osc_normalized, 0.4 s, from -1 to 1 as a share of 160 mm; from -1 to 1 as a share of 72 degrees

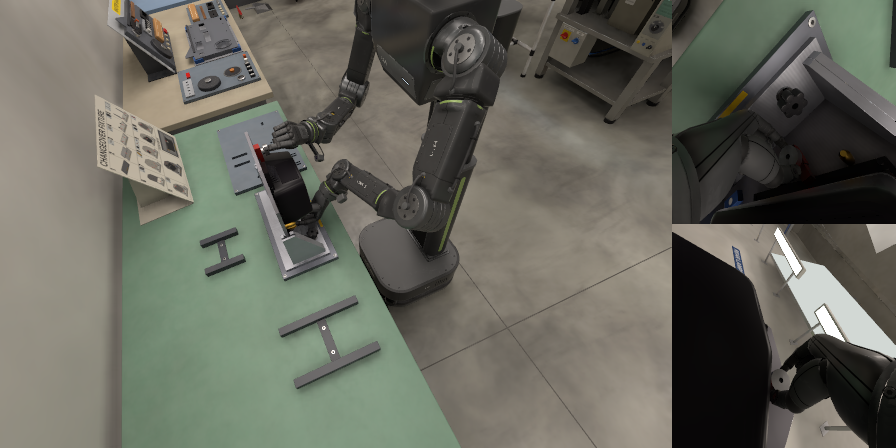R 504 39 1176, 100 0 -1, 0 71 71, 13, tips 11 21 104, 13 57 105, 5 37 53, -9 34 48, -18 34 44. L 503 110 960, 100 0 7, -7 -5 100, 14, tips 13 -21 105, 12 -57 105, 5 -37 53, -8 -35 48, -18 -34 43. Base. Camera 522 691 1701, -13 -56 -82, -92 38 -11

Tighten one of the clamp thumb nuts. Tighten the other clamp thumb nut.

[-0.005, -0.003, 0.002, -0.150, 0.002, -0.006, 0.59, -0.004, -0.126, 0.031, -0.006, 0.091, 0.027, 0.000, -0.008, 0.008, 0.000, 0.000, 0.000, -0.003, -0.007, 0.008, -0.007, -0.002, 0.000, -0.158, 0.001, -0.008, 0.61, 0.010, 0.116, 0.032, -0.018, -0.107, 0.028, 0.000, 0.008, 0.010, 0.000, 0.001, 0.008, -0.002, 0.008, 0.008, 0.000, 0.000, 0.000]
